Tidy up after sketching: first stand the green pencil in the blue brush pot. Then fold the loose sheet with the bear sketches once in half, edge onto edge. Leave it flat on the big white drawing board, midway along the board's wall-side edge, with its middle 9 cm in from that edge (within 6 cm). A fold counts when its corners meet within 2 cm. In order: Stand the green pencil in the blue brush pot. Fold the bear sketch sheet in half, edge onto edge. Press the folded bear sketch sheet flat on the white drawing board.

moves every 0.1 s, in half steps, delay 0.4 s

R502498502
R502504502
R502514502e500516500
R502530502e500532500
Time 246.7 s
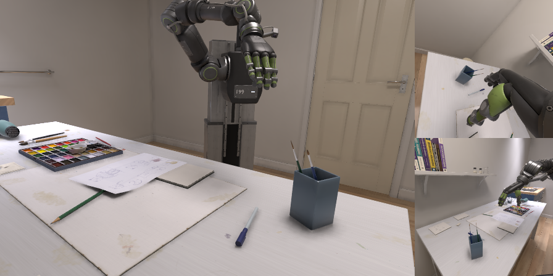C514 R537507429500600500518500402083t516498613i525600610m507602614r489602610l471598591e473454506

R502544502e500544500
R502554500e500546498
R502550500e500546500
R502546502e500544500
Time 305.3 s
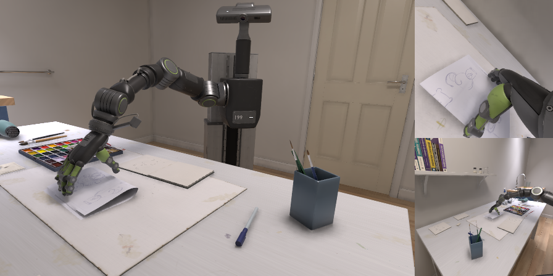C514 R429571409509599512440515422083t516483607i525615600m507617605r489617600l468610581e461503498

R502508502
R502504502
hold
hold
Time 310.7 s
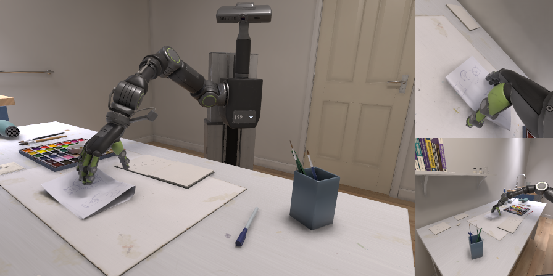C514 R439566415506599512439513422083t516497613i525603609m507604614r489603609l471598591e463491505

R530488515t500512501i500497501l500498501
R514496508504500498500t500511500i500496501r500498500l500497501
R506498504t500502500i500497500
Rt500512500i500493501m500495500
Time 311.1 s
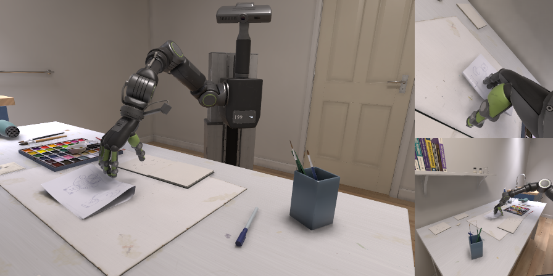C514 R449562421509598520439522424077t516498613i525591612m507591614r489591611l472591594e465487506

Rt500502500i500499500m500499500
Rt500507499i500498500m500498500
Rt500499499i500504499m500502500l500498501
hold
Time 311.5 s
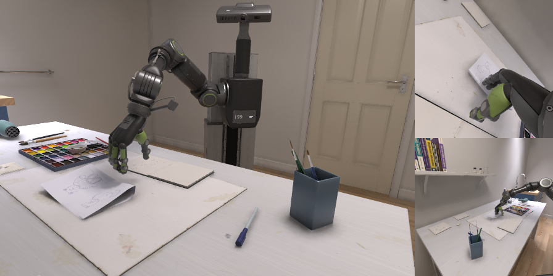C514 R452562422511597522439524425063t516509614i525587613m507588614r489588611l472588595e465486507

Rt500498500l500499500
Rl500501500
R502498500
Rl500501500
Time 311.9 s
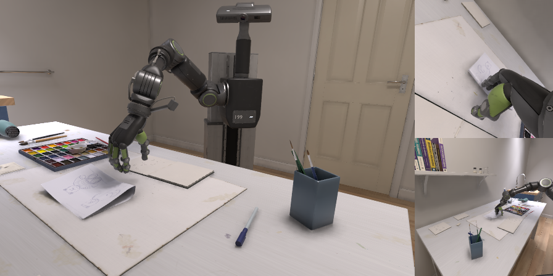C514 R452562422511597522439524425054t516514613i524582614m507587614r489588611l472587596e465486507

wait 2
R492512494498508498500
R484528488496514498500
R484536488496512498500
R492532492498508498500
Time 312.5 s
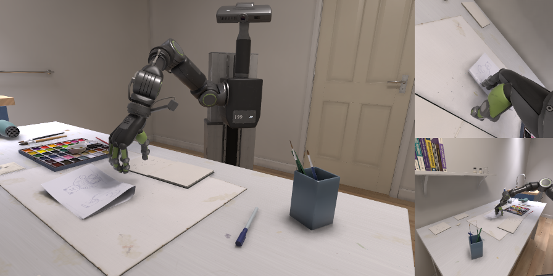C514 R452562422511597522439524425057t516513613i524584613m507588614r489588611l472587596e465486507

R498528498
R502524502
R502518502
R500514502
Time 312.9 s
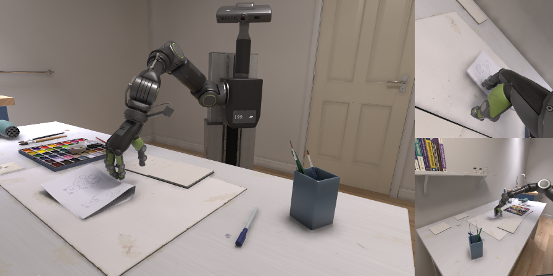C514 R449567419514597520434524429057t516513613i524584613m507588614r489588611l472587596e466490503

R500508502
R502504502
hold
hold
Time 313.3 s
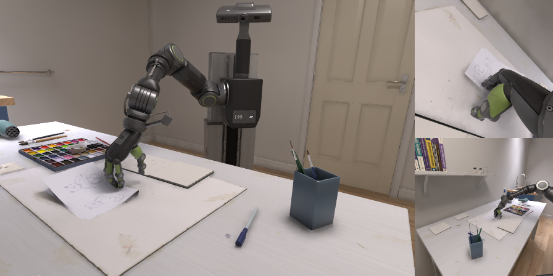C514 R449572419515597520433524429057t516513613i524584613m507588614r489588611l472587596e466491502

hold
Rm500502501
hold
hold
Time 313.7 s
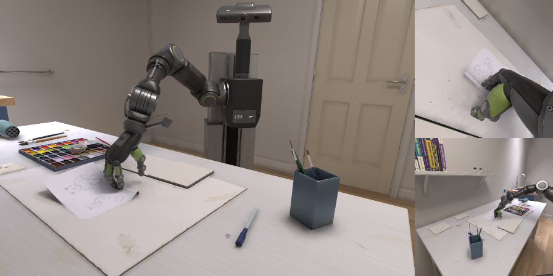C514 R449572419514597519433523429056t516513613i524584613m506587614r489588611l472587596e466491501

hold
Rm500503500
R502500502
R502488502
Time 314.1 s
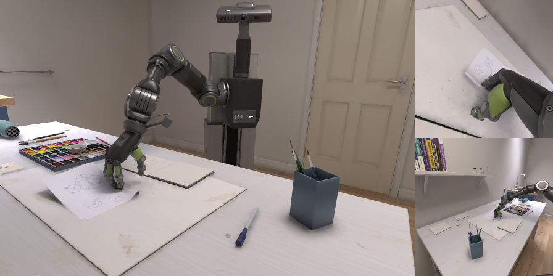C514 R449572419514597519433523429056t516513613i524584613m506587614r489588611l472587596e466491501

R504474500m501503500
R512466496m500501500
R522466492m500499500
R534478485
R540488481502500500500e516504484
R538496483m500499500
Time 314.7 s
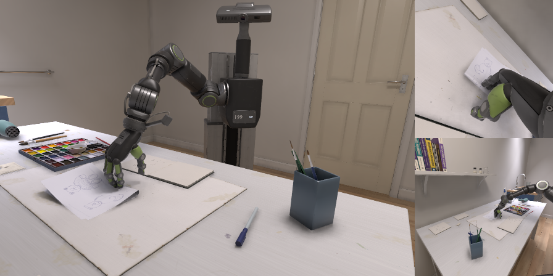C514 R449570419514597519433524429058t516513613i524584613m507589614r489588611l472587596e466490502

R528498489
R516498496
R506498500
hold
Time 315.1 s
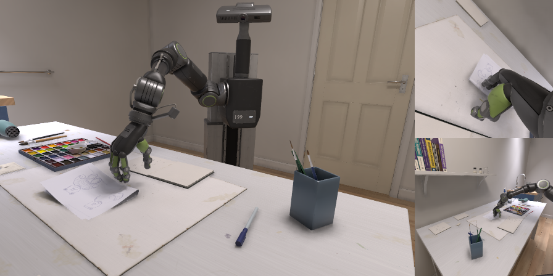C514 R456566416514597520433525430057t516513613i524584613m506588614r489588611l472587596e470489500

hold
R500500504
R490506510498500500500
R482516518496500498500
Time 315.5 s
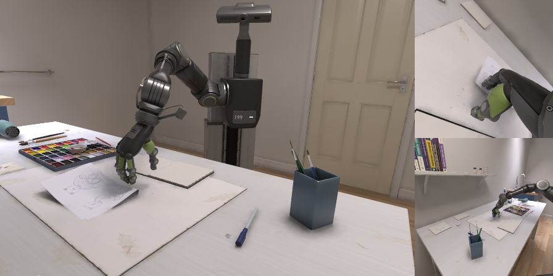C514 R459566414514597520433525430057t516513613i524584613m506588614r489588611l472587596e471489499

R484522516
R492524510
R500522502
R502518502
R502510502
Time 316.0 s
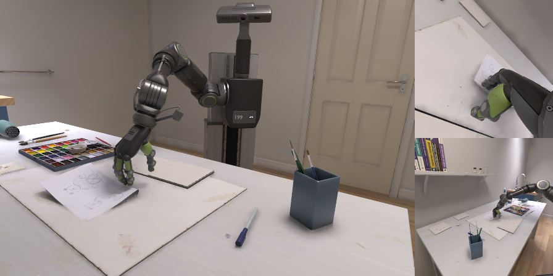C514 R456569417516597519434524429057t516513613i524584613m506588614r489588611l472587596e468490501

R502500502
R502486502
R500468502
R498452504
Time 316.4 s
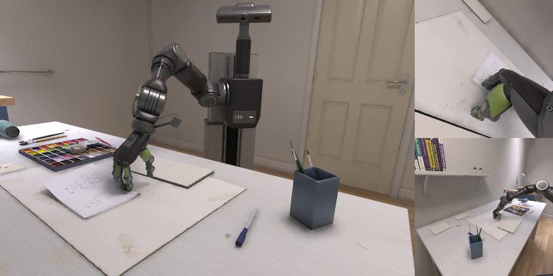C514 R456572417515597518434524429057t516513613i524584613m506588614r489588611l472587596e469490500

R494450508500498502500
R478464518502490502500
R461480529504484504500e467500533
R451492537504480504500
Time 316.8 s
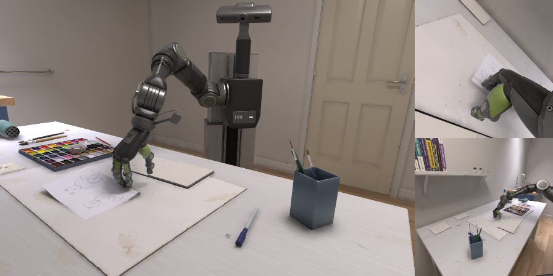C514 R455567417515597519434524429057t516513613i524584613m506588614r489588611l472587596e469489501

R449494539504480504500
R451494539504480504500
R453494537502480504500
R461496529502484504500
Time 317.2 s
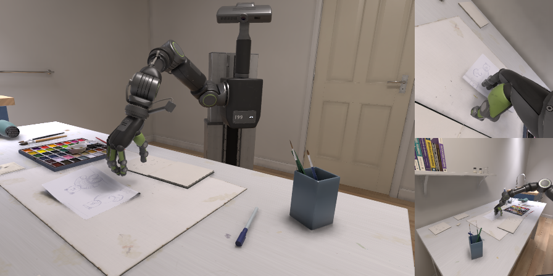C514 R448562422511597522440524424057t516513613i524584613m506588614r489588611l472587596e463488507

R470496521502488504500
R486496512
hold
hold
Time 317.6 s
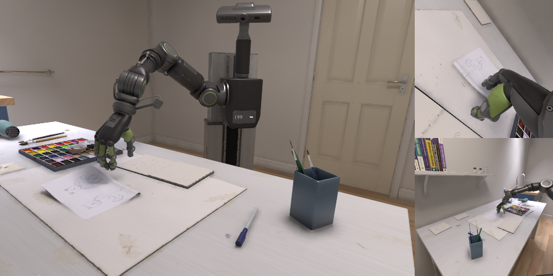C514 R439562429506597524450524416057t516513613i524584613m506588614r489588611l472587596e457489515

hold
R502506504496504494500
R502516506494510488500e498500504
R504524506490514484500e502496502
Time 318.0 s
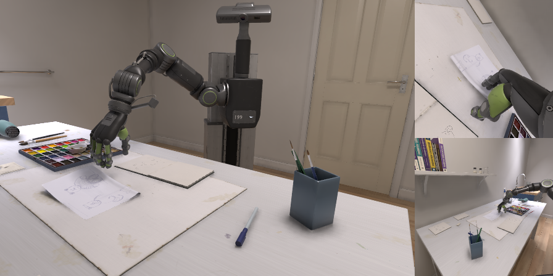C514 R437561430504597525452524415057t516513613i524584613m506588614r489588611l472587596e457489516

R504524504490514484500e504496500
R504524504494510490500e502500496
R500522504e504500492
R502522502e506500488
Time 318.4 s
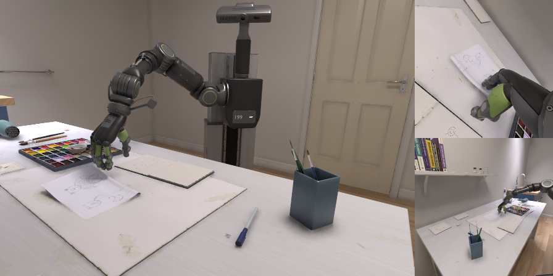C514 R437564431512597521449524417057t516513613i524584613m506588614r489588611l472587596e456489516

R502522500e506502488
R502518500e502504490
R500514502
R502508502
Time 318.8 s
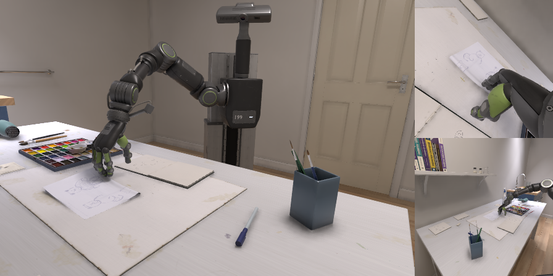C514 R437569431518597518447525419057t516513613i524584613m506588614r489588611l472587596e457488515

R502500502
R502484502
R498468504e506486508
R488458514498502498500e508480514
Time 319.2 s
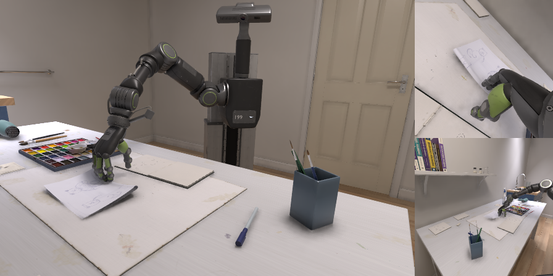C514 R437572431517597517447524419057t516513613i524584613m506587614r489588611l472587596e458489514

R475462523498506498500e508480518
R469474525498506498500e506486516
R472486521500504498500e504490510
R484494514500502500500
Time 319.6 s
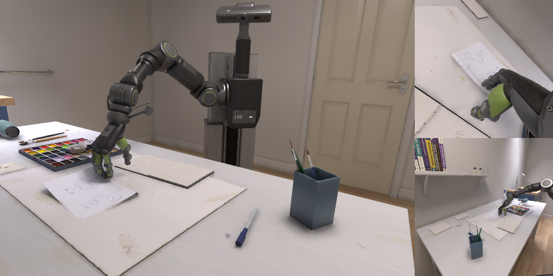C514 R436567432518597517447524419057t516513613i524584613m506588614r489588611l472587596e459486515

hold
hold
hold
hold
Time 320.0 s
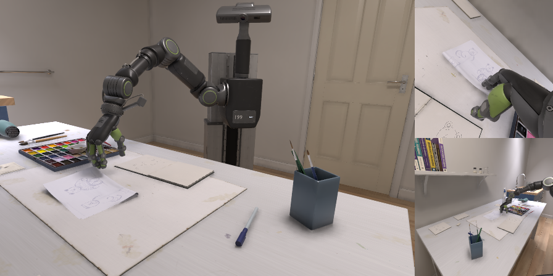C514 R430564436520597516444524421057t516513613i524584613m506588614r489588611l472587596e460484518

R500510506e504500496
R500522508500502500500e508498492
R500526508e506500488
R500522504e504502488
R502520502e504504488
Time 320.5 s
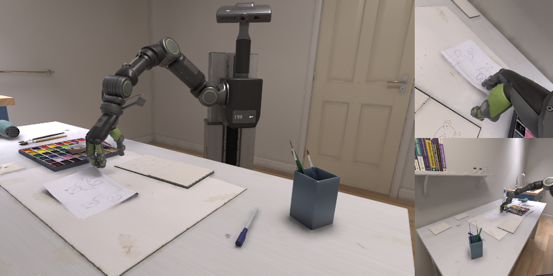C514 R430565437519597516444524421057t516513613i524584613m506588614r489588611l472587596e460483518

R502520502e504504488
R502516500e500506492
R502512500e498506494
R502506500e498504498
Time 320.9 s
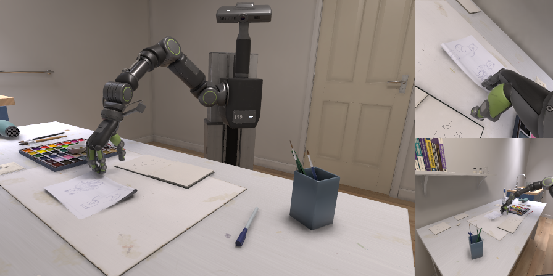C514 R430570438520597516443524421057t516513613i524584613m506588614r489588611l472587596e462483515

R502500502
R502488502500500498500e506494500
R502470502m500501500e514486500
R498454498e518484500
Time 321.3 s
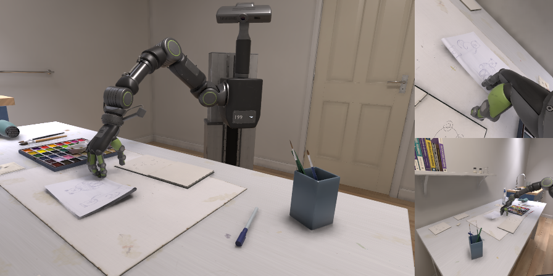C514 R430572437519597516443524421057t516513613i524584613m506587614r489588611l472587596e462484514

R492450492498500502500e518486498
R476454479496502506500
R465458469494502508500
R459462463494502510500
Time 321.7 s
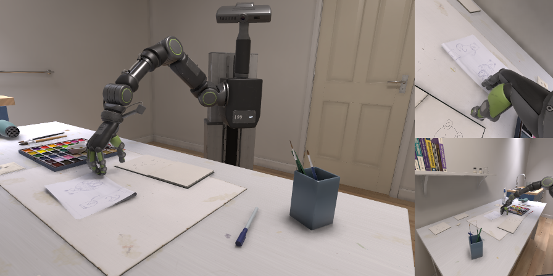C514 R430567437520597516444524421057t516513613i524584613m506588614r489588611l472587596e464482514

R459466463494504510500
R467472469494504508500
R478480480496502506500
R488488490
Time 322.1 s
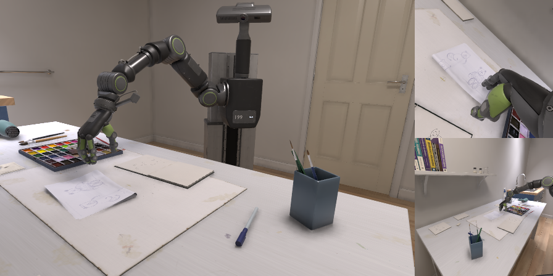C514 R423559432515598512442519421057t516513613i524584613m506588614r489588611l472587596e465482512

hold
hold
hold
R496508490496504502500
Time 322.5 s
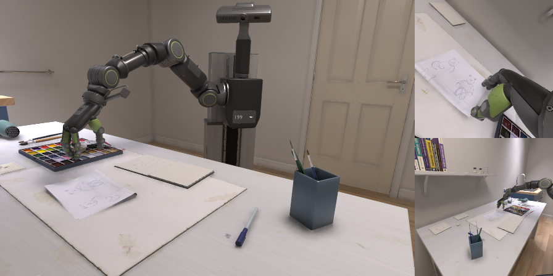C514 R418555427511599509440514422057t516513613i524584613m506588614r489588611l472587596e465485508

R493522476492508504500
R487536464490514506500
R485544458488516506500
R483548454488518506500
R485548456486518506500
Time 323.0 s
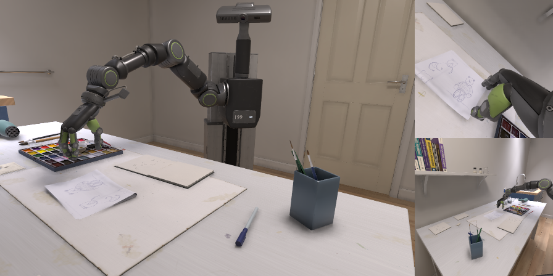C514 R417557424510599506437512423057t516513613i524584613m506588614r489588611l472587596e465487507

R489540470490512506500
R496530486
R500522498
R500522502
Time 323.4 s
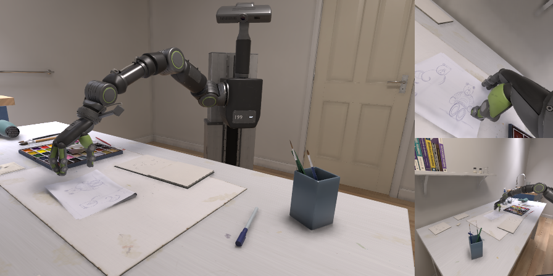C514 R413567415507600498428503431057t516513613i524584613m506588614r489588611l472587596e467495498

R502520502
R502514502
R502506502
hold
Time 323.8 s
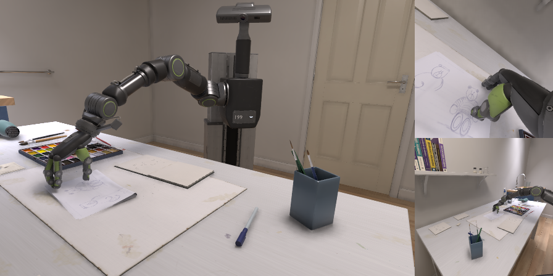C514 R412573413505600496427501432057t516513613i524584613m506588614r489588611l472587596e467499495

R496504494500498500500
R490504486500496500500
R482502478500494498500
R479502474502494498500
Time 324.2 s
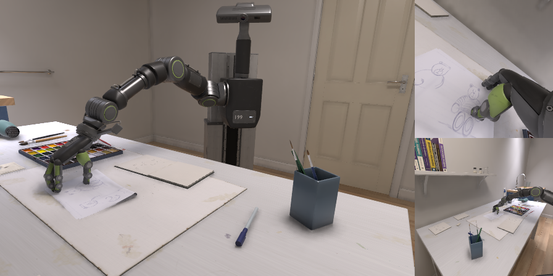C514 R412574413505600495427500432057t516513613i524584613m506588614r489588611l472587596e467500495

R481504476502494500500
R484504484500494500500
R490504494m500503501
R496502500
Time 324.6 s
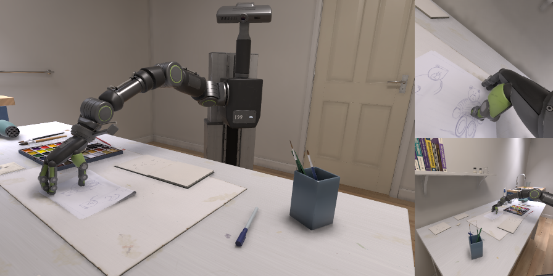C514 R409574408505600495429500429056t516513613i524584613m506586614r489588611l472587596e465508493

hold
hold
R502488504m500503500
R504472504
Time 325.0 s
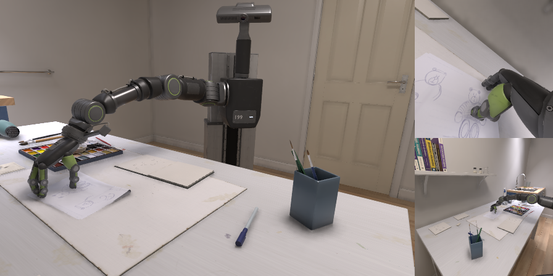C514 R406574406505600495431500428056t516513613i524584613m506586614r489588611l472587596e464516491

R506452508m500501500
R512440514m500499500
R525438529502498502500
R535440547504496502500
R541444565504494502500e521392554
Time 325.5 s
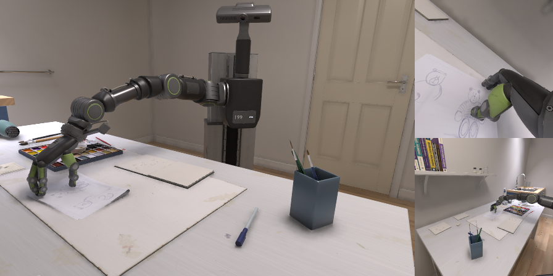C514 R406571406505600495431500428058t516513613i524584613m506589615r489588611l472587596e464512492

R544446573504492502500m500499500
R548448577504492504500
R550448577504494504500
R552448577504494504500
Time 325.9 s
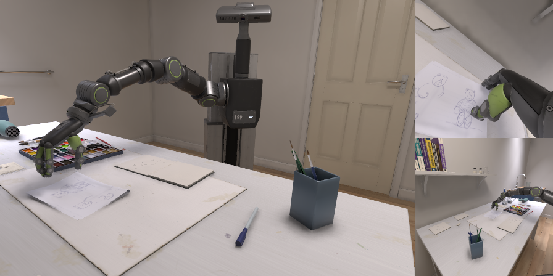C514 R412559413505600496432500426058t516513613i524585613m506588615r489588611l472587596e466492500

R552448573506492502500
R543456561e549456549
R533466547504496502500e555468523
R521482524e542482505
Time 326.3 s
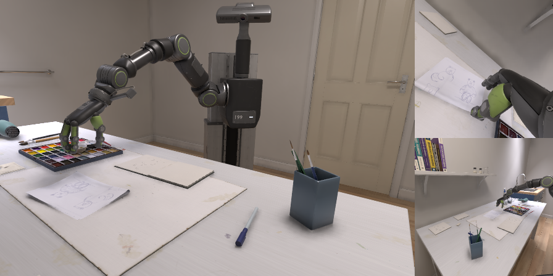C514 R421549428502600498436500423057t516513613i524585613m506588615r489588611l472587596e474475515

R512492508e518494500
Re502500498
hold
R502498500500498500500
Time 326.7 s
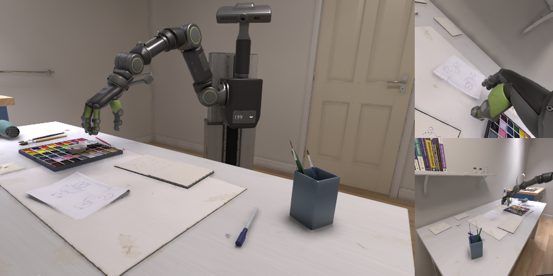C514 R429541440500600500438500421057t516513613i524585613m506588615r489588611l472587596e484467522

hold
hold
hold
hold
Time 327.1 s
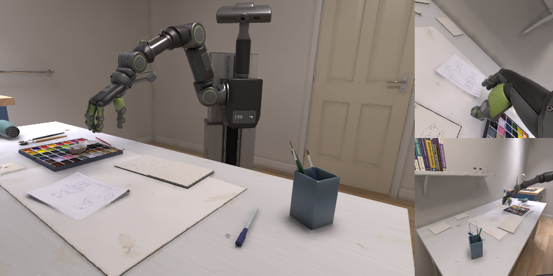C514 R429541440500600500439501421057t516513613i524585613m506588615r489588611l472587596e484467522

hold
hold
hold
hold
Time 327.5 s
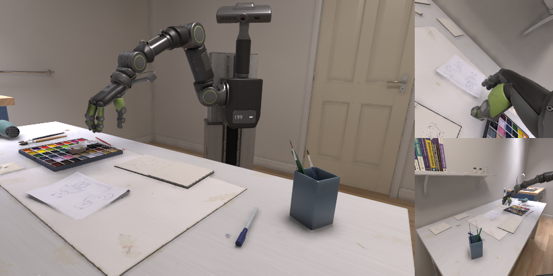C514 R429541440500600500439501421057t516513613i524585613m506588615r489588611l472587596e484467522

hold
hold
hold
hold
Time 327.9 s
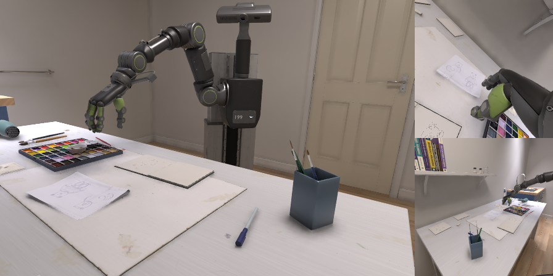C514 R429541440500600500439501421057t516513613i524585613m506588615r489588611l472587596e484467522

hold
hold
hold
hold
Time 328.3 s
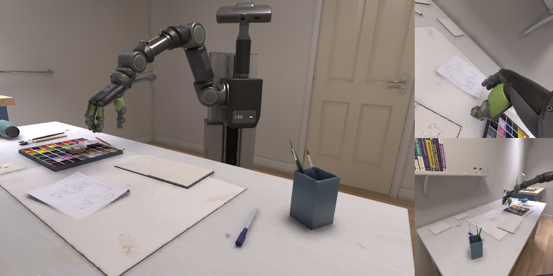C514 R429541440500600500439501421057t516513613i524585613m506588615r489588611l472587596e484467522

done
